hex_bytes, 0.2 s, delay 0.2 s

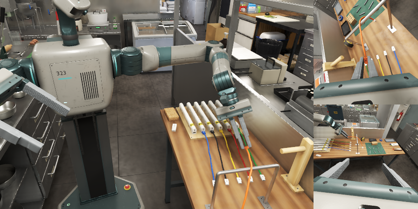R -245 307 435, 79 61 -5, -7 2 -100, 128. L 342 566 683, 32 81 -49, -88 45 15, 15. Camera 745, 0 49 87, 100 0 0

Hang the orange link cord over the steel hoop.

8008008008008008000007FB8C88D57D490B6F5FFF
